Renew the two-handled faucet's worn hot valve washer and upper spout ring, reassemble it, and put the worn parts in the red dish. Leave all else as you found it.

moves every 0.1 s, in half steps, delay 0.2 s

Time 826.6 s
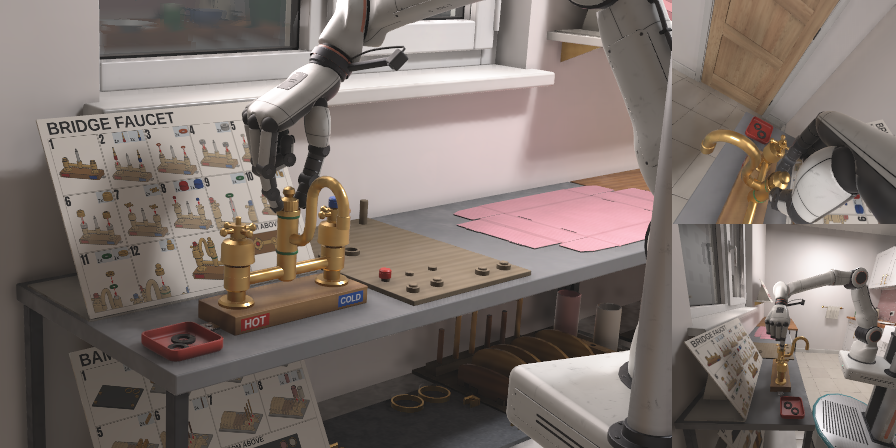C515 R486598644501600497417500444011t519543676i523586678m509564589r486559580l469560572e582511598

R504500499500500500500t501504499i500496499r500500499
Rt500499500i500501500r500499500
Ri500501500
R503498500t501498500i500501500
R503496500t501497500i500502500
R503488500t501494500i500507499m500499502r500500502l500499502
R501476499t501495500i499509499m500498507r500499506l500500504
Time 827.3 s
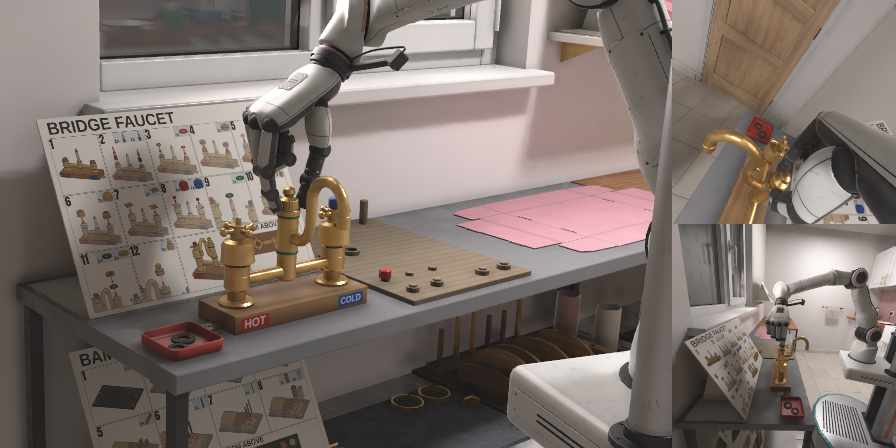C515 R486599644502600497417500444015t519541676i523589679m509564589r486559580l469560572e582511598

R501460499t501498501i499506500m500497510r500499505l500498505
R503450500i499502500m499500509r500499508l501497508
R503446500t501501500m499500504r500499506
R501448501i500499500m500500503r500499506l501498504
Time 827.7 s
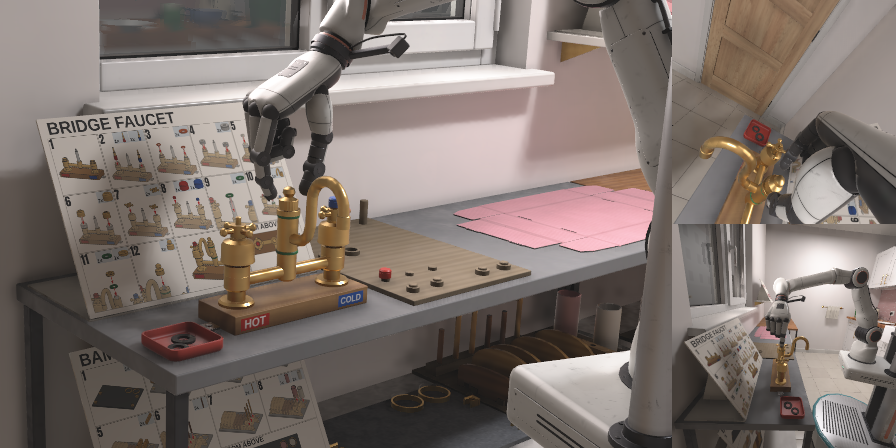C515 R486591644501600497417500444022t520536677i522598678m509561599r486558587l469557579e583510597

R501460501t501500500m500500503l501500502
R503474500m500500503r500500503l501500502
R503486497m500500503
Rm500500503
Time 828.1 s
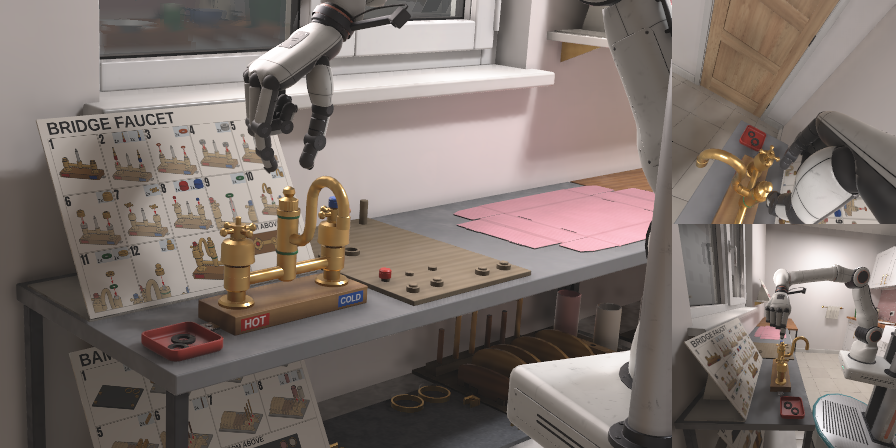C515 R486583644501600497417500444022t521537677i522597678m509562603r486557593l470556584e583510597

hold
R503498500
hold
Rt500494501i500507502m499500506
Rt500479503i500524503m498507531
Rt500463501i505534501m497539561
